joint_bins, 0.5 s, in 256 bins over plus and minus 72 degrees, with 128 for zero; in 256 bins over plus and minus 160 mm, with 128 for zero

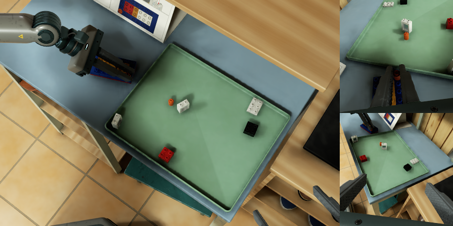R joints 27 66 5 119 -76 83 -20, 529 -355 244, 41 64 -65, 84 -54 0, 128. L joints 79 59 -94 106 -73 34 -36, 633 181 49, 28 -70 -66, -93 -37 0, 14. Torso joints 668. Camera 293 -239 1140, 27 22 -94, 59 -81 -2

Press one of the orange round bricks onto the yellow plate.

128 128 128 128 128 128 128 255 128 128 128 128 128 128 128 59 128
